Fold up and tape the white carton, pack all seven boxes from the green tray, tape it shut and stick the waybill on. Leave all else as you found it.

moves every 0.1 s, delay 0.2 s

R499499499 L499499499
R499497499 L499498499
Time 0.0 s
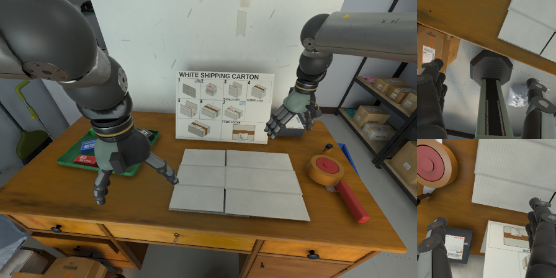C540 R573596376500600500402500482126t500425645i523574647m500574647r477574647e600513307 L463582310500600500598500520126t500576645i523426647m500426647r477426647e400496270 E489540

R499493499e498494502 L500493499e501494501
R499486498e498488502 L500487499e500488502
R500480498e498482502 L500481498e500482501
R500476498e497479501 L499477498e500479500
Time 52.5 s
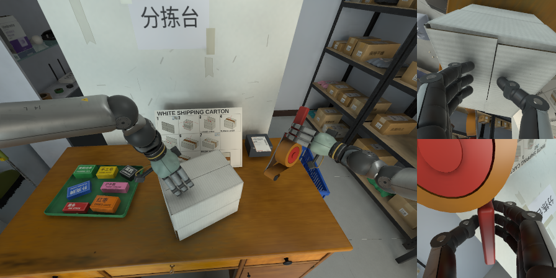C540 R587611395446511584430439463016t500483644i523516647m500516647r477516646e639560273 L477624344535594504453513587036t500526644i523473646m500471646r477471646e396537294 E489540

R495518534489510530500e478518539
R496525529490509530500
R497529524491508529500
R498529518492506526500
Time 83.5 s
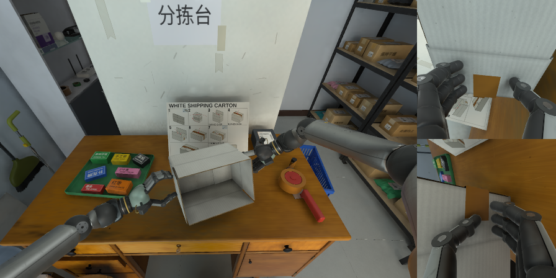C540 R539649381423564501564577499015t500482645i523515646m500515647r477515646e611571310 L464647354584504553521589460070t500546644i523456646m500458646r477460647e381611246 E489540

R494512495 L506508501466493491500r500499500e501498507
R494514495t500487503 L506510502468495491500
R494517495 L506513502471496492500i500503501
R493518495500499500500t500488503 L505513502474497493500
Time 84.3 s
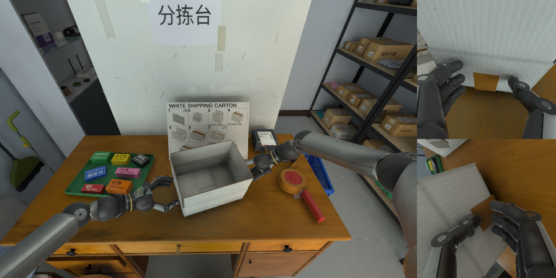C540 R540662381423564502564577498014t500483645i523515646m500515647r477515646e608577310 L464659355580537548545518412069t500544645i523456647m500458646r477457647e382610250 E489540

R493509496 L505507501494499498500i500503500
R493507495 L505505500497499499500
R492505495t500490503 L505503501
Rt500491503 Lt500499500i500502500
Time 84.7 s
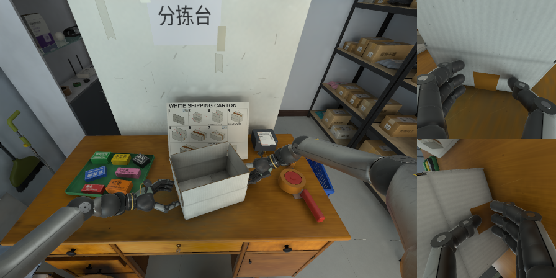C540 R540667381423564503564577498015t500482645i523515646m500515647r477515646e606580311 L463664355582539542546501411068t500543645i523458647m500458646r477457647e385611254 E489540

hold
R494503496t500492503 L504500500t500499500i500501500
R502503499 L497500497t500500501
R512502503t500493503 L487500494t500500501i500500499
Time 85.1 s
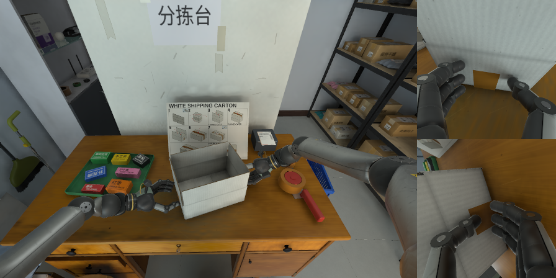C540 R540667381423564503564577498015t500482645i523515646m500515647r477515646e606580311 L463664355582539542546500411068t500543645i523458647m500458646r477457647e385611255 E489540

R520499508t500498501 L480500492t500501500i500499500
R524497507t500505499 L478499490500500501500t500498500i500501500m500502501r500502500
R521492498t500507498 L477497487499501505500t500498499r500501499
R519485487 L476494485499502511500t500493499i500505500m500504500r500504500
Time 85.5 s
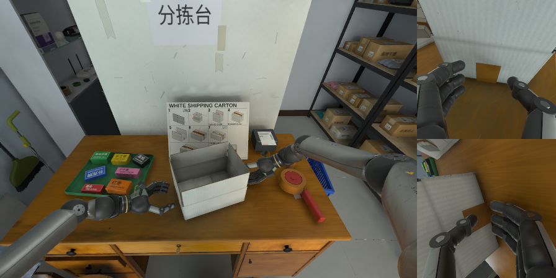C540 R547668383423564502564577498021t500477647i523515646m500515647r477515646e604579313 L457665352581540542546500411067t500543645i523458646m500458646r477457647e381609250 E489540

R524474477 L467491480498504519500t500500499i500501500m500501500r500501500e475470495
R531466469 L459489474496506524500t500501500r500501500
R535462465 L454488472495506526500t500502500
R536461464 L453489471494507526500
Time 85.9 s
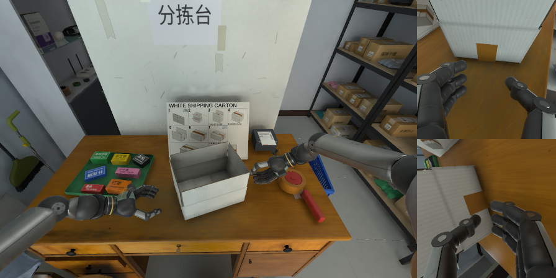C540 R558658374423564502564577498015t500482645i523515646m500515647r477515646e618572303 L442662344571561537540508409062t500540645i523461647m500460647r477460647e371598247 E489540

R537460463 L451489472493508527500
R537461464 L452490472492509526500
R536461465 L452489472492509526500
R534463467 L453490472491510526500e495474512
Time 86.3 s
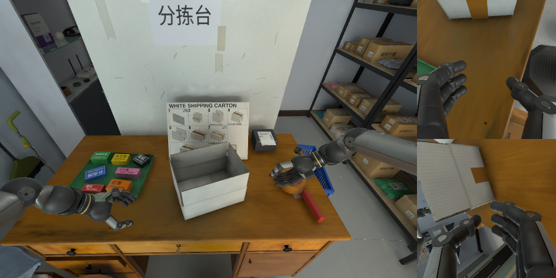C540 R574641359423564503564577498015t500482645i523515646m500515647r477515646e633562286 L421658332545586523526512404063t500541645i523460647m500460647r477460646e364585246 E489540

R526472473500499500500 L453490473490510525500e496470516
R518480481 L455490474490510524500e498470517
R508490491 L464493479491508519500e500477515
R502496497 L474495485493505514500e501479514
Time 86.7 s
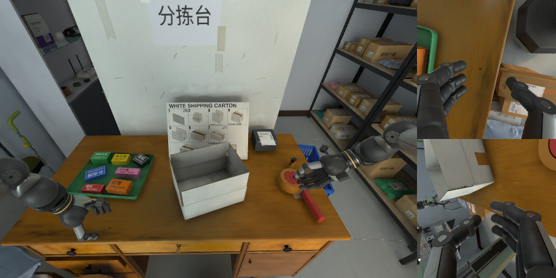C540 R585629348424564503564577499015t500482645i523515646m500515647r477515646e640557273 L400654320513599507509506401063t500541645i523460647m500460647r477460646e361572250 E489540

L486498491496503507500e501487509
L495498497498501503500e501494505
hold
hold
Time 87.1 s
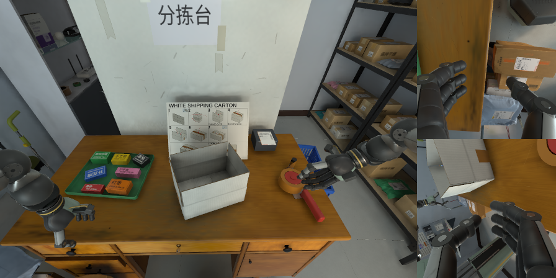C540 R586628347423564502564577498015t500482645i523515646m500515647r477515646e640557272 L393653316501600500503500400063t500541645i523460647m500460647r477460646e361567252 E489540

B501500499
L500500499 B507501495
B518503489
B530506481
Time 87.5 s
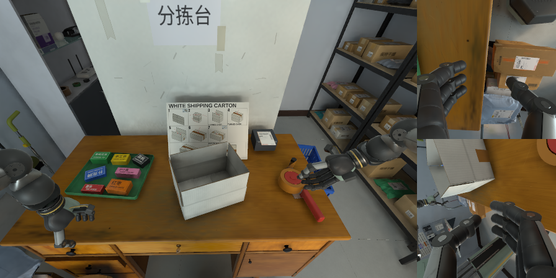C540 R586628348423564502564577499015t500482645i523515646m500515647r477515646e640557273 L393653316500600500503500400063t500541645i523460647m500460647r477460646e361566254 E489540

B540507475
B547508471
B550509469
B549509469
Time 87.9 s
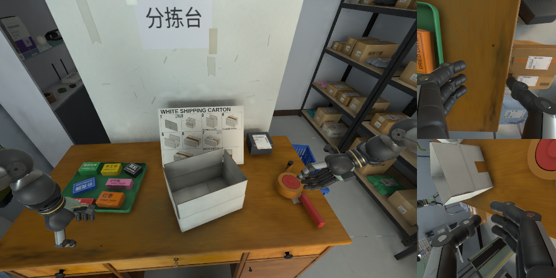C540 R586628348423564502564577498015t500482645i523515646m500515647r477515646e640557273 L393653316500600500503500400063t500541645i523460647m500460647r477460646e362566254 E489540

B544507471
B535506477
B524504484
B512502492
